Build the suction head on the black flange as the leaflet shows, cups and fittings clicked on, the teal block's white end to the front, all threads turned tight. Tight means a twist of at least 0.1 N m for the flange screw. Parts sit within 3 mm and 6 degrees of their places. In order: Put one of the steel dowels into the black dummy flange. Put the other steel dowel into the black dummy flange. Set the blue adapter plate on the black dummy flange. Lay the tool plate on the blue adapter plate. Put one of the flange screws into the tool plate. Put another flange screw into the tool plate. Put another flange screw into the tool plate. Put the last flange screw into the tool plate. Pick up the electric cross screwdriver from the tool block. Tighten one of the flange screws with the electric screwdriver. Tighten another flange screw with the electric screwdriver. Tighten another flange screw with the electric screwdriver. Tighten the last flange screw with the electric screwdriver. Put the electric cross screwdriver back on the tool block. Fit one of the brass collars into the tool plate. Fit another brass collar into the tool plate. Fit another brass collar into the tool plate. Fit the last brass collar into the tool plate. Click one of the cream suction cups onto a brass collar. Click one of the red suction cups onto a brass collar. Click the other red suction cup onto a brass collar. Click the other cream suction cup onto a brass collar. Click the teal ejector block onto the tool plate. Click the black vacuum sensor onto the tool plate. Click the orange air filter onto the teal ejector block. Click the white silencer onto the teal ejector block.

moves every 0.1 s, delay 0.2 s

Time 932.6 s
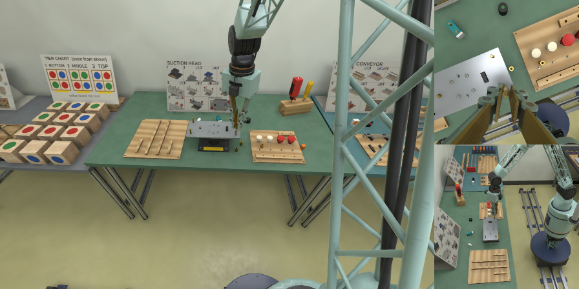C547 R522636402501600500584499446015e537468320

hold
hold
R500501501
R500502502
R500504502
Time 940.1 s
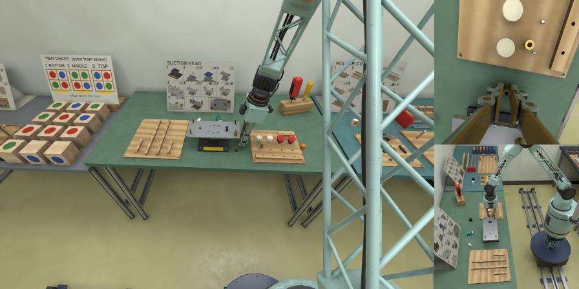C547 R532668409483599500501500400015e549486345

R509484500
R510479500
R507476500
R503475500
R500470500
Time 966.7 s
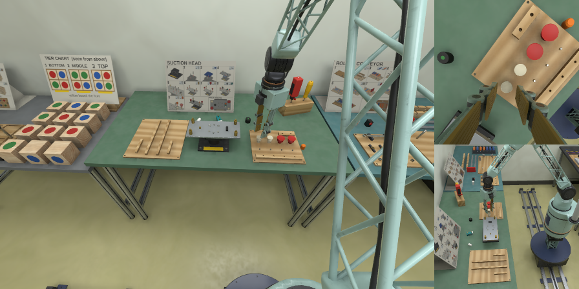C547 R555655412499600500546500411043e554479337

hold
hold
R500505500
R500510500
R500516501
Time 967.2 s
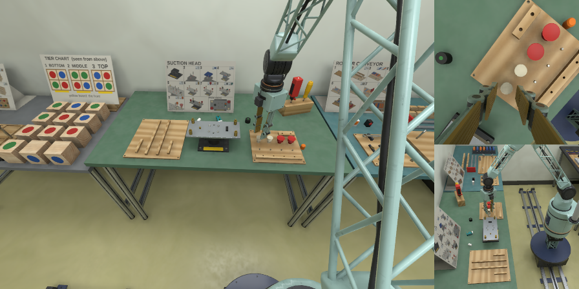C547 R555656413500600500546500411043e554480338

R500519500
R500517500
R500512500
R500505500
hold
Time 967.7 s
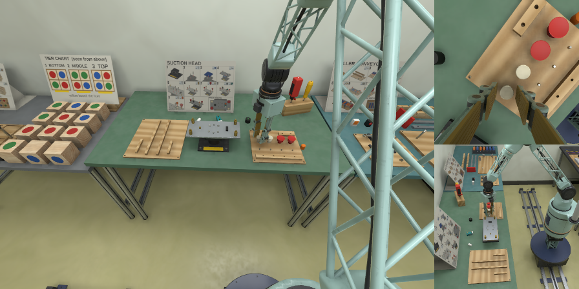C547 R555665413500600500546500411043e554485343

hold
R500500500501500500475
hold
hold
hold
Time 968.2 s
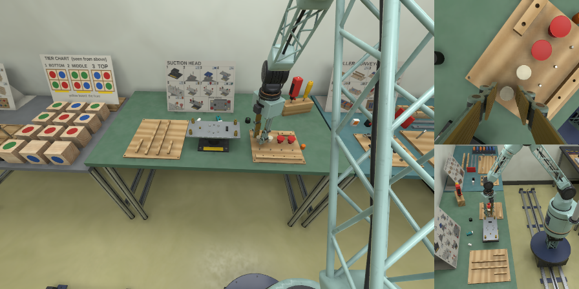C547 R555665413500600501546501411036e554484343

hold
hold
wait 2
R500495500
R500489500
R500482500
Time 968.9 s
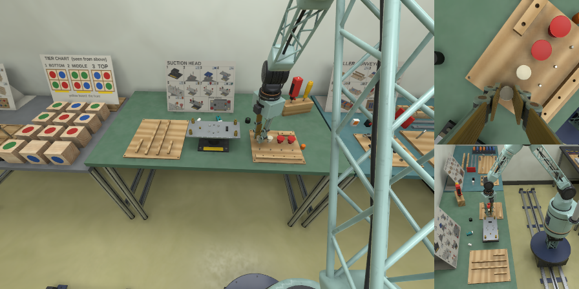C547 R555665413500600501546501411027e554484343

R499477499
R490471497499498500500
R478465493499496500500
R466462489499495499500
R457459486499494500500
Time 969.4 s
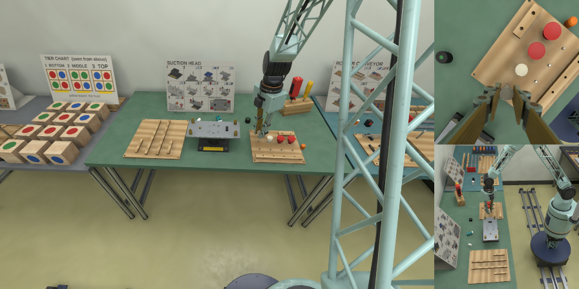C547 R550650411500600501548501412027e552476333

R452462485499492500500
R452468485498492501500
R458479487498493501500
R467490489498495502500
R481502494
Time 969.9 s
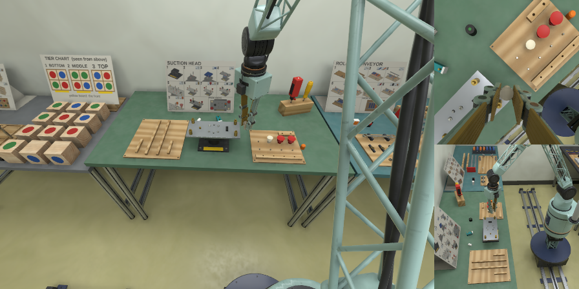C547 R529633404502600502558500418027e539467318

R494509498499499502500
R500508500
R501503500
hold
hold
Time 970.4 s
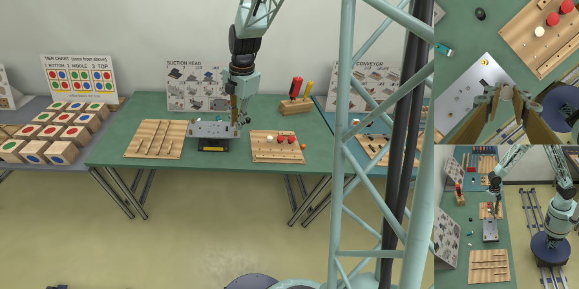C547 R522634402500600500561500420027e538467319

hold
R500502501
R500504501
R500505501
R500505500
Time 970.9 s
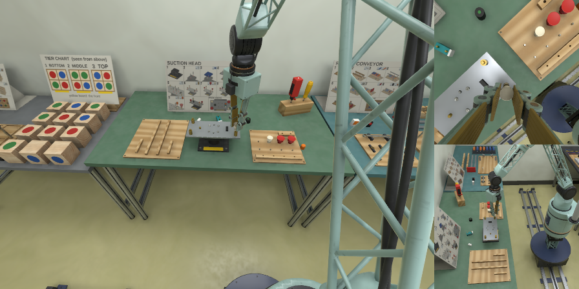C547 R522635402500600500561500420027e538468319

R500505500
R500505500
R500505500
R500505500
R500500500
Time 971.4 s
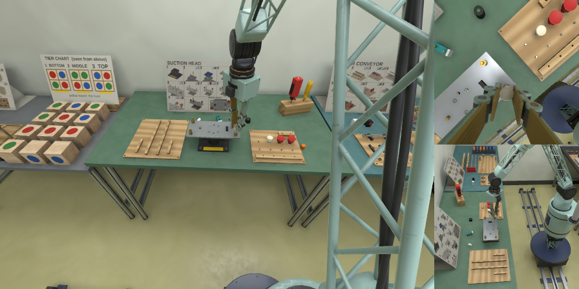C547 R522637402500600500561500420027e537469321

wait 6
R500502500
R500504500
R500507500
R500509500
R500512500
R500500500
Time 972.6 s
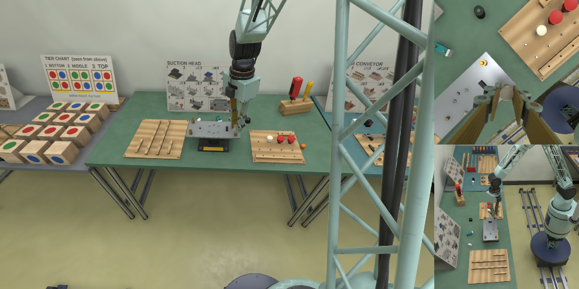C547 R522638403500600500561500420027e537469321

hold
hold
hold
hold
hold
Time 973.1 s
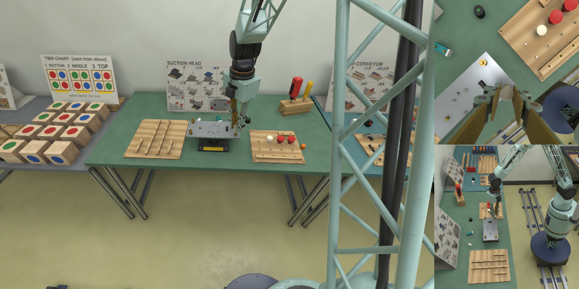C547 R522638402500600501561500420027e537469321

R500498501
R500497501
hold
hold
hold
R500500500500500500500
hold
hold
hold
R500500500500500500513
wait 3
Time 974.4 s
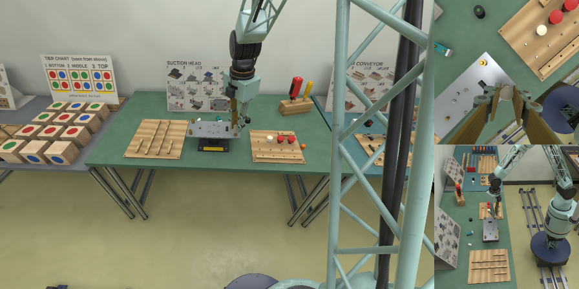C547 R522638402500600501561500420033e537469321

hold
hold
R500497500
R500491500
R503483501
R511478502499502500500
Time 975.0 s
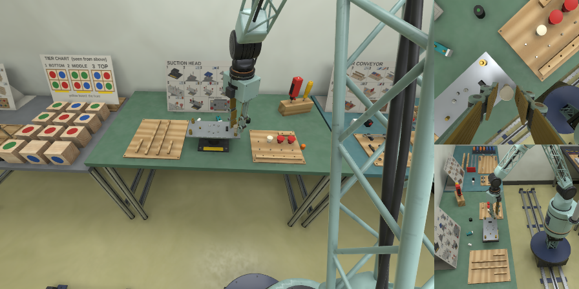C547 R522636402500600501561500420040e538468320

R525478503499504500503
R543483504499507500500
R558490506500510500506
R565497508500512500500
R567503508500512500503
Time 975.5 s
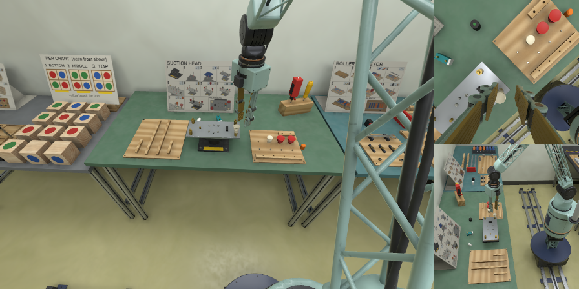C547 R539626404500600500553500415046e547465315

R566512508499511499500
R564521507499511498500
R561529507500510498500
R558533506501510497504
R556537506501509497500
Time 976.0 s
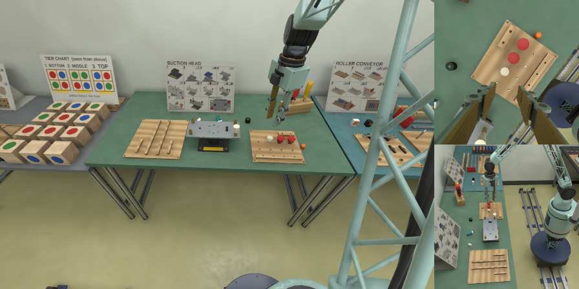C547 R570632408497600499536500407049e565470323

R548537506501508497500
R536536504501506498500
R521531502501504498500
R509524501
R501515500
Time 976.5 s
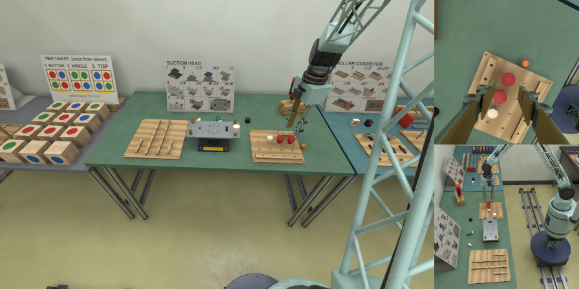C547 R595651411497600499522500402053e578480335

hold
hold
R499500500500500499500
hold
hold
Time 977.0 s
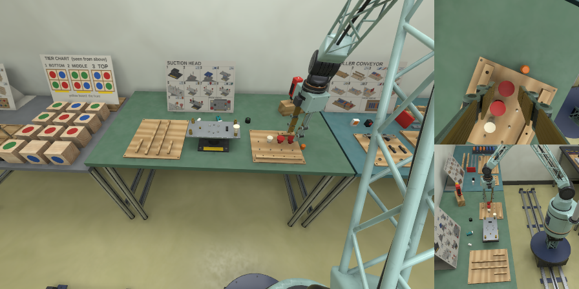C547 R596656411499600500521500402053e578481337

R500504500
R500509500
R500515500
R500518500
R500517500
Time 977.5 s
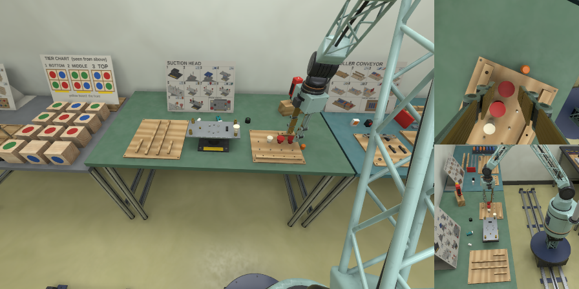C547 R596659411499600499521500402053e579483339

R500512500
R500505500501500499500
hold
hold
R500500500500500500475
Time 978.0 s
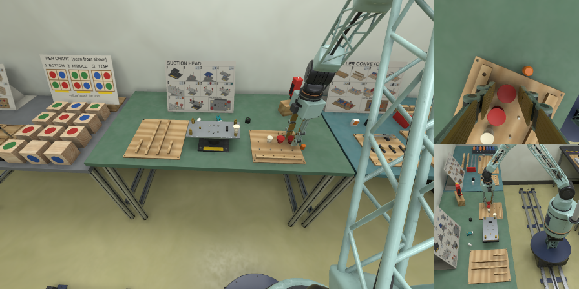C547 R596665411500600500521500402053e579486342

hold
hold
hold
hold
hold
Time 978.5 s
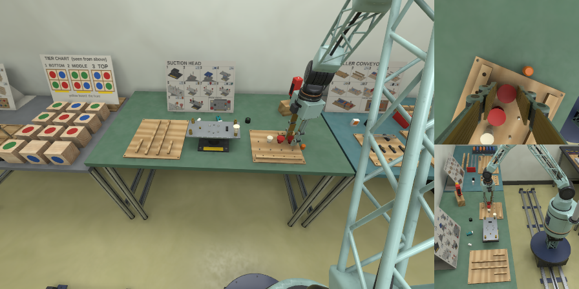C547 R596665411500600500521500402038e579486342

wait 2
R500494500
R500487500
R499480500
R496476501
R481473503499497500500
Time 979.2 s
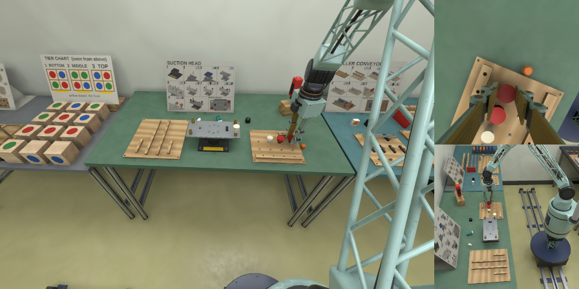C547 R596660411500600500521500402037e578483339

R464473506499493500500
R450473509499491500500
R442473511500490500500
R437473511500489501500
R435476511500489502500
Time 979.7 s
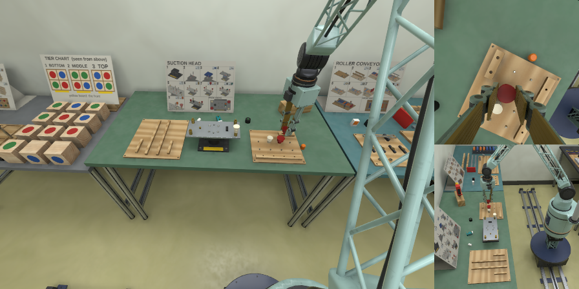C547 R579647414501600500531500405037e565476332

R435478511499489502500
R435480512499488502500
R435483512500488503500
R437486511500489503500
R446491509500491502500
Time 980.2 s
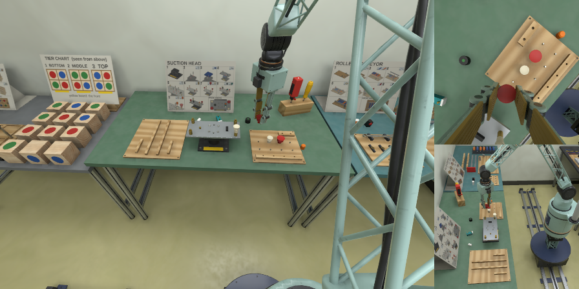C547 R545634420502600500550499413037e546474330

R458498508500493502500
R476506505500496503500
R492511502
hold
R502503500
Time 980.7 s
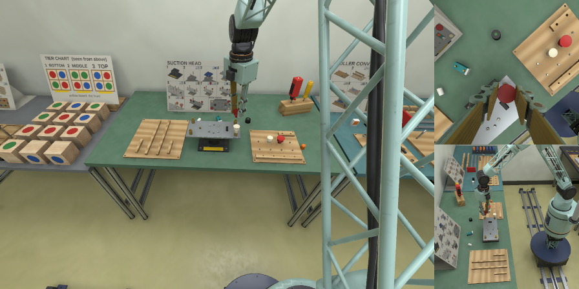C547 R523633423501600499561499421037e537476332

hold
hold
R500501500
R500502500
R500504500499500500500
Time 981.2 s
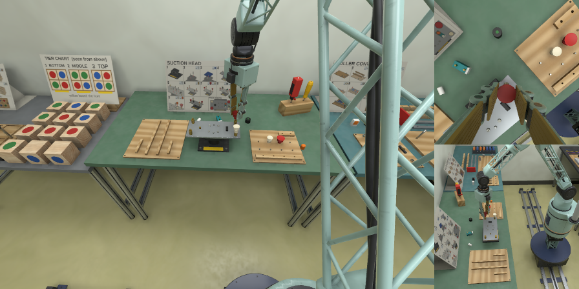C547 R523634423499600500561500420037e538476332

R500505500
R500505501
R500505500
R500505500
R500505500
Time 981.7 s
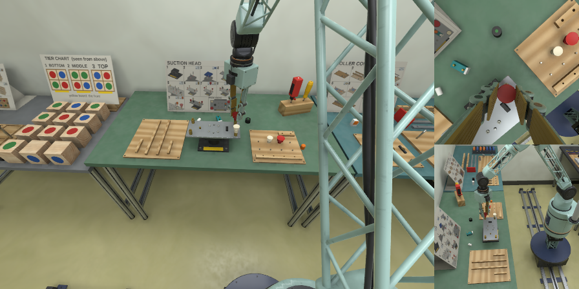C547 R523637423500600499561499420037e538478334

R500504500
R500504500
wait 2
R500505500
R500507500
R500510500
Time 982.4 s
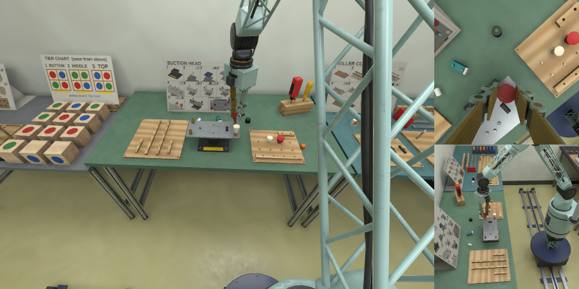C547 R523638423500600499561500420037e538478335

R500512500
R500500501
R500500500
hold
hold
hold
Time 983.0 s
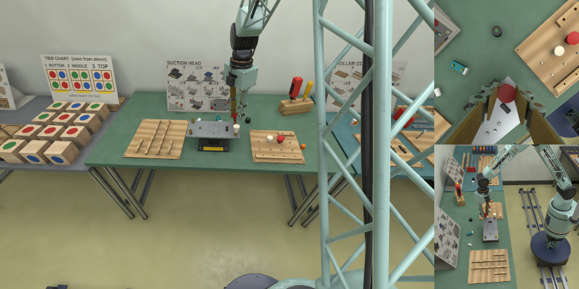C547 R523638423500600499561499420037e538478334

hold
R500498500
R500497500
hold
hold
hold
R500500500
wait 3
R500500500500500500513
hold
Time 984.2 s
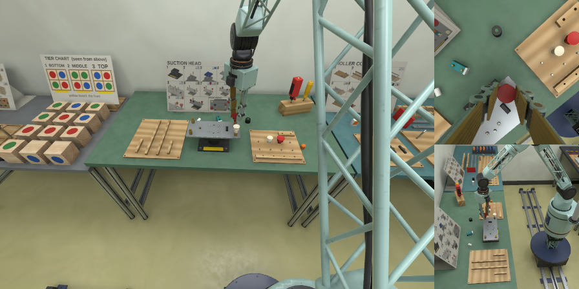C547 R523638423500600499561499420037e538478334

hold
hold
R500497500
R500491500
R503483499500501500500
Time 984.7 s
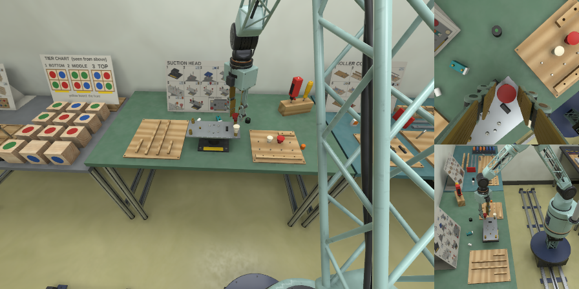C547 R523637423500600499561499420050e538478334

R511478497500502500500
R525477495500505500500
R544482492500509500500
R558491488500512500503
R564502487500514500500
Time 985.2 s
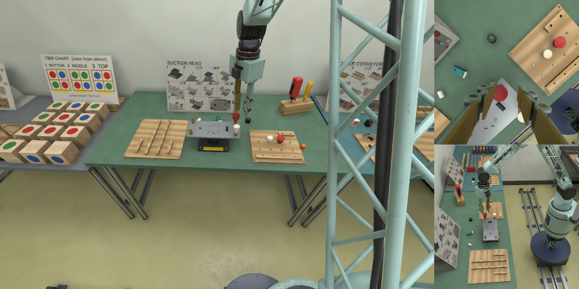C547 R537627421499600500552500415050e544472327

R564513487500514499500
R562525488499513499500
R558534489499512498500
R553539490499511498500
R545541490500510498500
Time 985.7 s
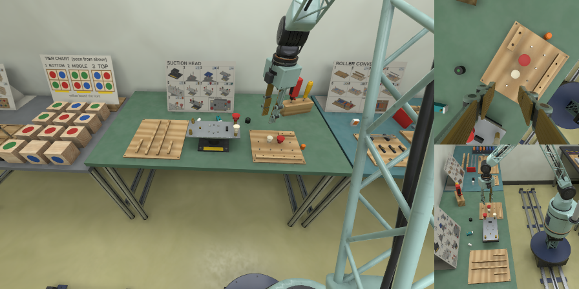C547 R570638414498600500530500405053e561472327

R534538493500507497500
R520533496500504497500
R508524499
R502515500
hold
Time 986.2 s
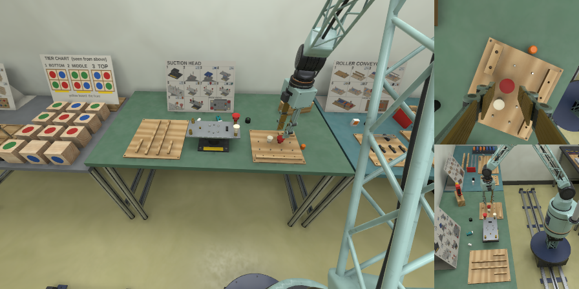C547 R582654412499600499521500402053e570480336

hold
hold
R500505500
R500510499
R500516500501501500500
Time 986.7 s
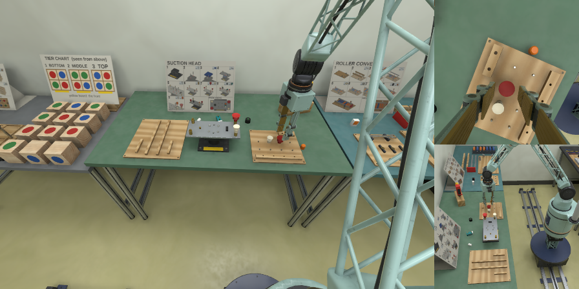C547 R582656412500600500522500402053e570481338

R500518500
R500517500
R500512500
R500505500
hold
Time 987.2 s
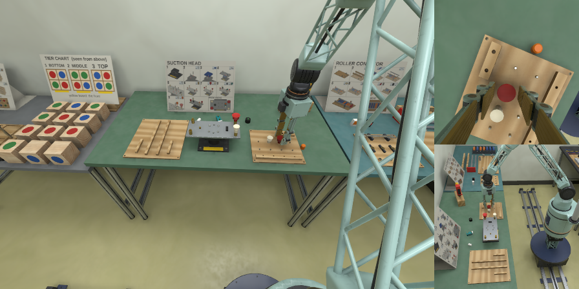C547 R582664411500600500521500402053e571485342

hold
R500500500500500500475
hold
hold
hold
hold
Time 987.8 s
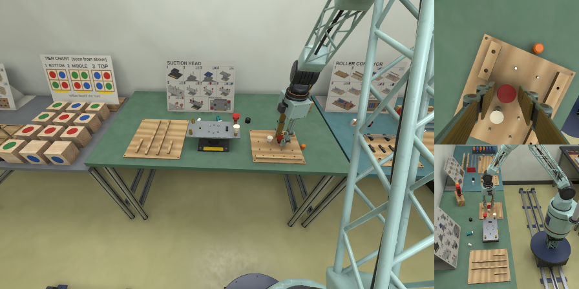C547 R582664411500600500521500402043e571485342

hold
hold
hold
R500495500
R500489500
R500481500
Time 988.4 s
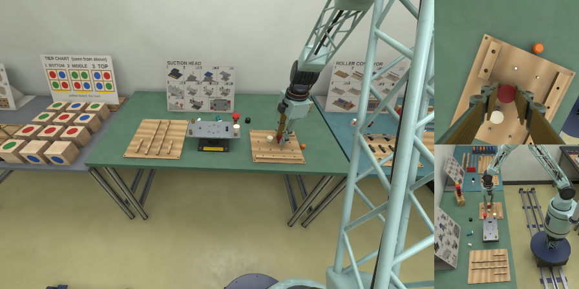C547 R582664411500600500521500402037e571484342

R500476500
R500467500
R499458500
R497448500499499500500
R492442499
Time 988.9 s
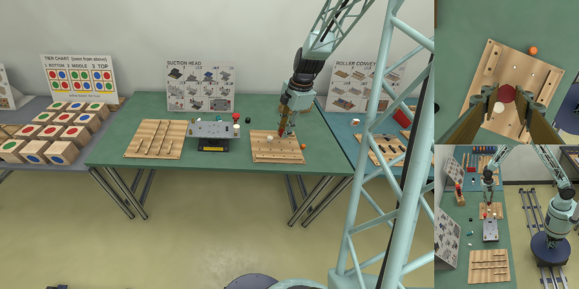C547 R582646411500600501521501402037e569476332

R475448498498496500500
R456460498499493500500
R442476498499491500500
R436486497499490501500
R434494497499490502500
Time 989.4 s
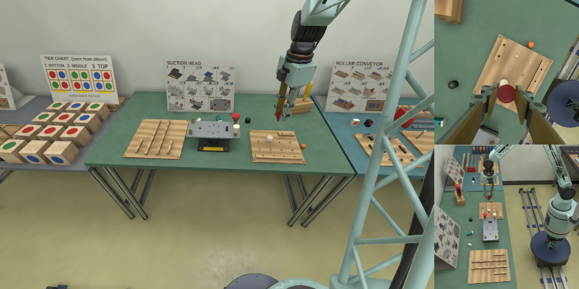C547 R566625411502600501530501404037e559466318

R433496496499490502500
R433498496499489502500
R433499496499489502500
R433501496499490502500
R433502496499490503500
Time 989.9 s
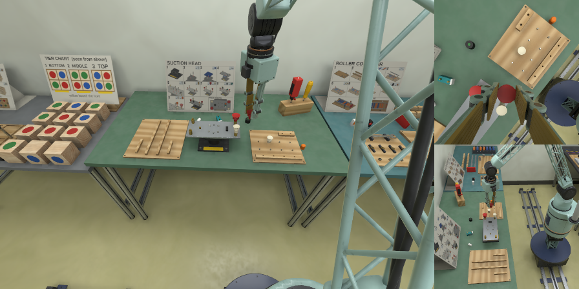C547 R528622408503600500549499413037e542465316

R433503496500490503500
R433504496500490503500
R432505496500490502500
R433507497499489502500
R435508496499490502500
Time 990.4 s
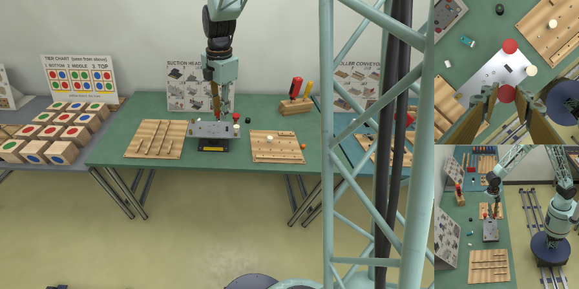C547 R496623406502600501562499422037e525468316

R440509496500491503500
R454516497500493503500
R471522498500495503500
R486522500
R496515500
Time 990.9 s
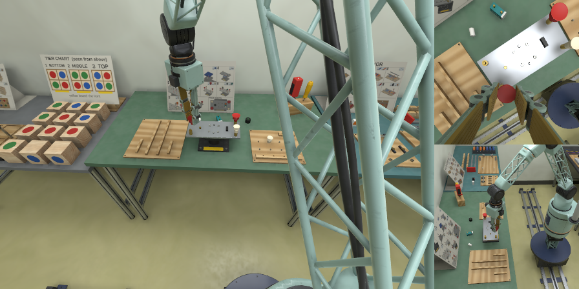C547 R469631405502600499574498432037e510475320

R500508500
hold
hold
hold
R500501500
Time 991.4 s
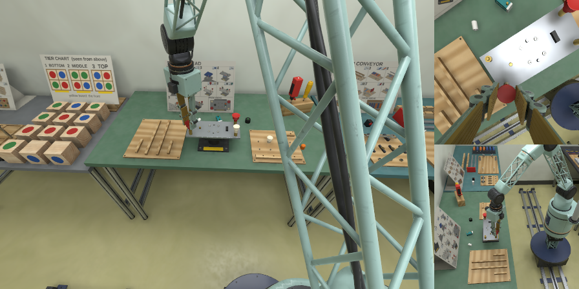C547 R468634405500600500574500432037e510476322

R500502501
R500503501
R500504501
R500505500
R500506500
R500506500
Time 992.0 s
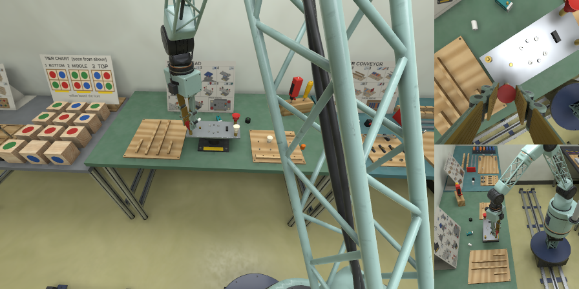C547 R468635405500600500574500432037e509477323

R500505500
R500505500
R500500500
hold
hold
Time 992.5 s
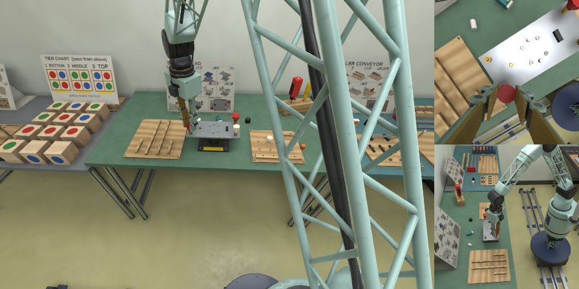C547 R468637405500600500574500432037e509477324

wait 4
R500503500
R500505500
R500507500
R500510500
R500512500
R500500501
R500500500
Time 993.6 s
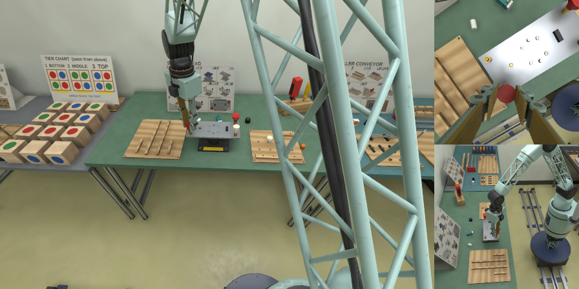C547 R468638405500600500574500432037e509477324

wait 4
R500498500
R500497500
hold
hold
hold
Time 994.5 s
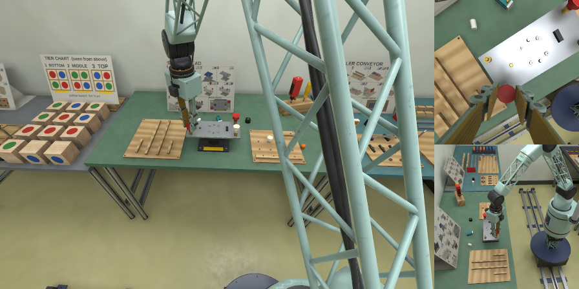C547 R468637405500600500574500432037e509477324

R500500500
hold
hold
hold
R500500500500500500513
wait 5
R500497500
